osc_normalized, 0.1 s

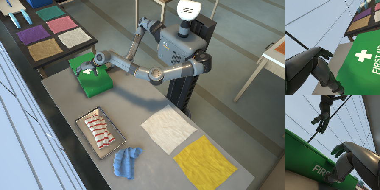R 450 -398 74, 75 -32 -59, 54 -23 81, 70, tips 16 3 124, 27 90 125, 6 90 125, -16 90 121. L 621 -309 184, 13 -12 -98, -75 64 -17, 96, tips 17 13 122, 29 -106 123, 6 -107 125, -18 -107 121. Base. Camera 893 604 1106, -40 -46 -80, -78 63 3

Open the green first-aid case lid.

[0.007, 0.007, -0.001, 0.000, 0.000, 0.000, -0.46, 0.000, 0.000, 0.000, 0.000, 0.000, 0.000, 0.000, 0.000, 0.000, 0.000, 0.000, 0.000, 0.001, 0.008, 0.000, 0.000, 0.000, 0.000, -1.00, 0.000, 0.000, 0.000, 0.000, 0.000, 0.000, 0.000, 0.000, 0.000, 0.000, 0.000, 0.000, 0.000, 0.000, -0.005]
